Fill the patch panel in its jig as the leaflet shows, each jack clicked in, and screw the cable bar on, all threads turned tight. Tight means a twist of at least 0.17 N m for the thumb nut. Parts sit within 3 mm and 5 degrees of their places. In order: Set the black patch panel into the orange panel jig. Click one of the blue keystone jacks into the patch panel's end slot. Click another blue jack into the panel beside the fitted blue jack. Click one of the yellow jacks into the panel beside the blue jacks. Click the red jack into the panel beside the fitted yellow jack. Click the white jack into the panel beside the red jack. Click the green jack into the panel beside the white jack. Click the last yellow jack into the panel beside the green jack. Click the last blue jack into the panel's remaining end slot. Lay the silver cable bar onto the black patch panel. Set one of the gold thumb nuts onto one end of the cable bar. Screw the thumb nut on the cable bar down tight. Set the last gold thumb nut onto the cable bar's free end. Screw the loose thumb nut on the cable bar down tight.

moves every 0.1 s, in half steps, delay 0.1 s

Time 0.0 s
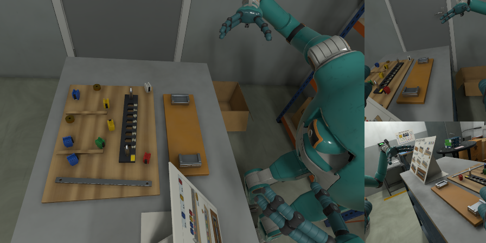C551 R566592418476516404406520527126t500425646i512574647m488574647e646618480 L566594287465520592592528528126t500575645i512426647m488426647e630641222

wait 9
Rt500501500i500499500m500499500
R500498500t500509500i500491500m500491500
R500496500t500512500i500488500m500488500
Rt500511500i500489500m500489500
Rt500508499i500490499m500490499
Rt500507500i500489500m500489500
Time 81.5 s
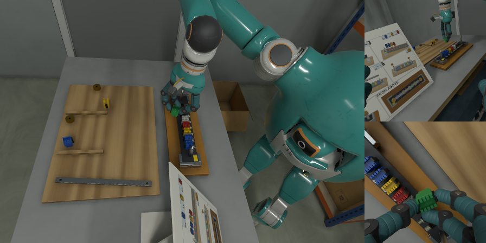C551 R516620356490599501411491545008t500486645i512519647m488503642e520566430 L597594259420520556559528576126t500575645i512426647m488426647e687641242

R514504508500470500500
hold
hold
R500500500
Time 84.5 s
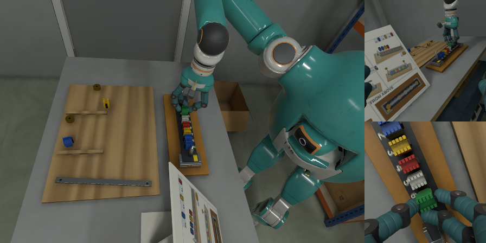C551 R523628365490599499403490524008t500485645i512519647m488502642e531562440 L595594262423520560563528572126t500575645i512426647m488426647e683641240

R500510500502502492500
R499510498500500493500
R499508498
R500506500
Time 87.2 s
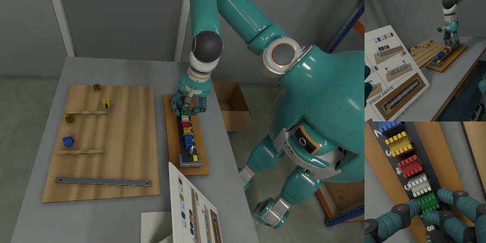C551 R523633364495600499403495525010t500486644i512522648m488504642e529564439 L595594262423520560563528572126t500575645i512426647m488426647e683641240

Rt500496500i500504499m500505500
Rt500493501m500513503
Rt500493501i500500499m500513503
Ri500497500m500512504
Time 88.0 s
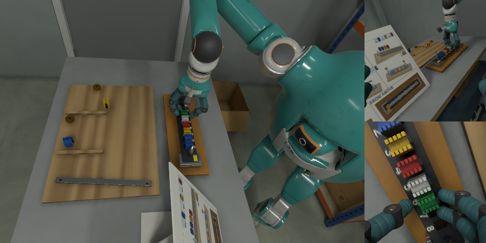C551 R523633364495600499403495525031t500476645i512524647m488523646e529564439 L595594262423520560563528572126t500575645i512426647m488426647e683641240

R498462501
R496456500500502500500t500499500
R482470501500506500500m500501500
R464488502502512499500
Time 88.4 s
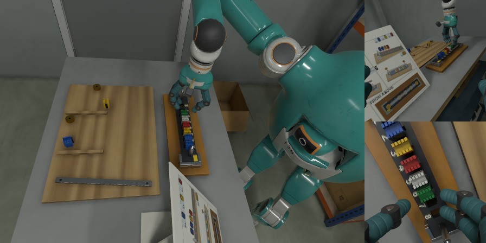C551 R522625364495600499404495526035t500473645i512526647m488525647e530563440 L595594262423520560563528572126t500575645i512426647m488426647e683641240

R436498505501520497500
R412502508501528497500
R395502511502534499500
R388502510500538500500
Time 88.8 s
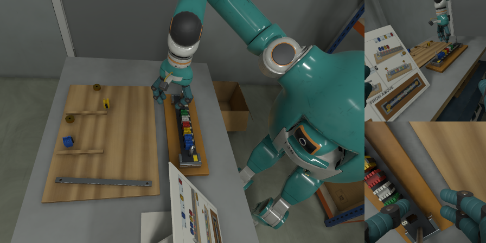C551 R507625366497600500409497542036t500473645i512526647m488526647e529564439 L595594262423520560563528572126t500575645i512426647m488426647e683641240

R383500510499538498500
R383500510499538498500
R382502509500538500500
R387500508500538500500
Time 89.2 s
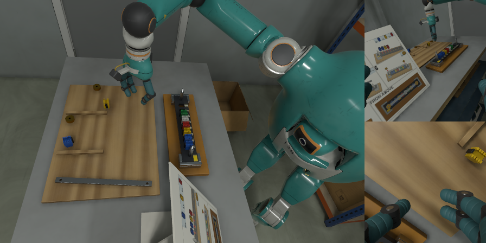C551 R486625368499600500422499563036t500473645i512526647m488526647e522572433 L595594262423520560563528572126t500575645i512426647m488426647e683641240

R397500507500534500500e466534450
R413500507501528502500
R444506503501518502500
R469516502501510502500
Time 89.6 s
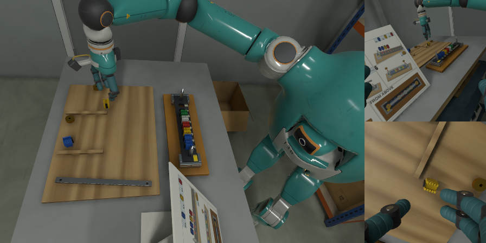C551 R462625370501600500442501581036t500473645i512526647m488526647e514580423 L595594262423521560563528572126t500575645i512426647m488426647e683641240

R487520501
R497518499
hold
R500504500
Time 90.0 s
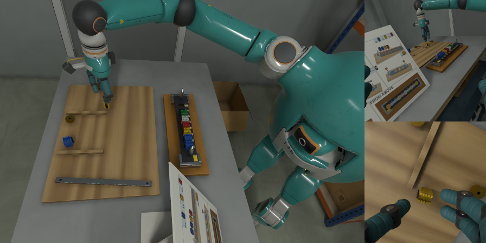C551 R460629370500600500444500583036t500473645i512526647m488526647e513582421 L595594262423520560563528572126t500575645i512426647m488426647e683641240

hold
hold
R499510498
R500520496499502498500
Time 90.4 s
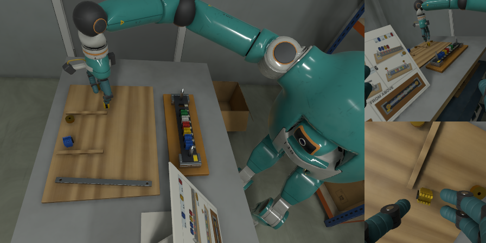C551 R459629370500600500444500583036t500473645i512526647m488526647e513582421 L595594262423520560563528572126t500575645i512426647m488426647e683641240

R500518496
R499512498
R500516500
R501522502t500504500i500495500m500496500
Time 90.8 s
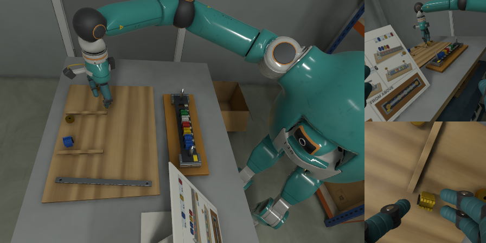C551 R459633370501600500445501583036t500473645i512526647m488526647e512584421 L595594262423520560563528572126t500575645i512426647m488426647e683641240

R500522500t500511500i500488500m500489500
R500518500t500504499i500496499m500496499
R500512500t500502500i500497500m500497500
R500504500t500502500i500498500m500498500
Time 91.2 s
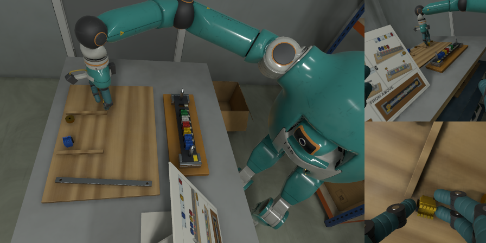C551 R459637370501600500445501583022t500480645i512519646m488519646e513585421 L595594262423520560563528572126t500575645i512426647m488426647e683641240

Rt500508498i500493498m500493498
Rt500502500i500497500m500497500
Rt500501500
Rt500506498i500496499m500493498
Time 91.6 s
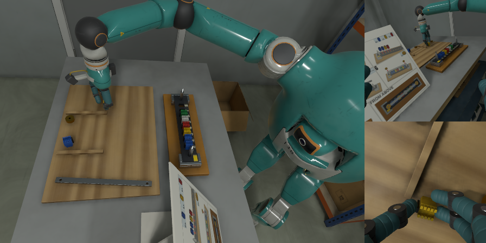C551 R459638370501600500445501583018t500482645i512515646m488518646e513585421 L595594262423520560563528572126t500575645i512426647m488426647e683641240

Rt500514494i500490496m500488495
Rt500517493i500488495m500486494
R500496500i500490496m500484494
R500486500t500513495i500495498m500482494
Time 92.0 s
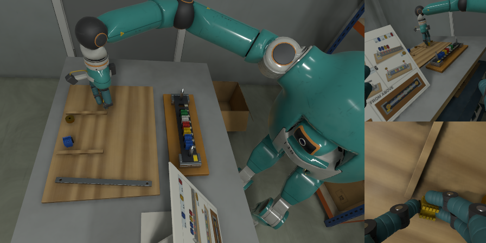C551 R459638370501600500445501583010t500486643i512507642m488520647e513585421 L595594262423520560563528572126t500575645i512426647m488426647e683641240

R500474500m500481493
R507454500500506500500i500499500m500480493
R516440500500514500500
R539444500501532502500
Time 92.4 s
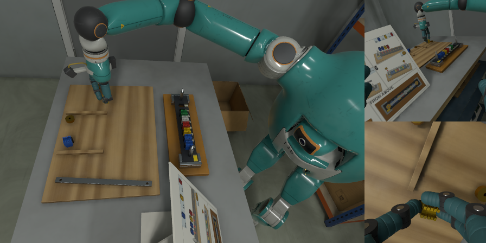C551 R460630370501600500448501585008t500487643i512503641m488520647e513583421 L595594262423520560563528572126t500575645i512426647m488426647e683641240

R564460499503552501500
R586480501504568500500
R600494501503580498500
R605500501502584496500
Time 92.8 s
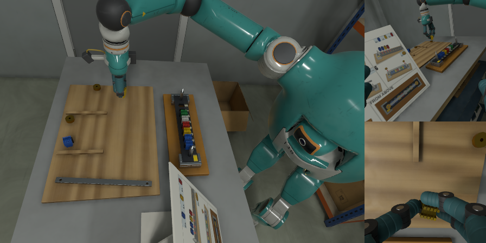C551 R473623370500600502479498598008t500486644i512503641m488520647e517577427 L595594262423520560563528572126t500575645i512426647m488426647e683641240

R607500500504586495500m500479492
R607502500504586495500
R607502500501586495500
R602500500501584495500
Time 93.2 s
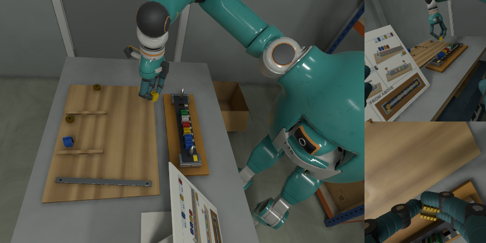C551 R499623370504600504548494588008t500486644i512503641m488520647e524569435 L595594262423520560563528572126t500575645i512426647m488426647e683641240

R595500500500578493500
R574502500500562493500
R551504500501542495500
R528514500501524497500
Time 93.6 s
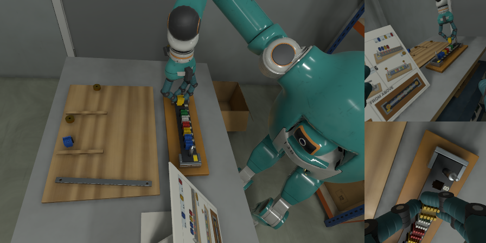C551 R516623370508600503582492556008t500486644i512503641m488520647e531562440 L595594262423520560563528572126t500575645i512426647m488426647e683641240

R509524499
R502526499499502498500
R500520500
R500512500
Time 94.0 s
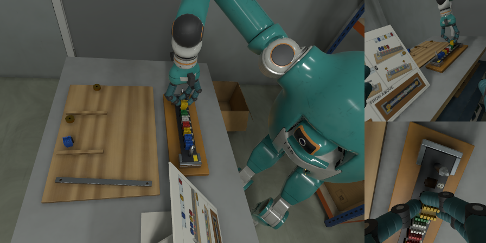C551 R519628370510600502588490547008t500486644i512503641m488520647e532561441 L595594262423520560563528572126t500575645i512426647m488426647e683641240

hold
R500500500
Rt500511496m500478491
hold
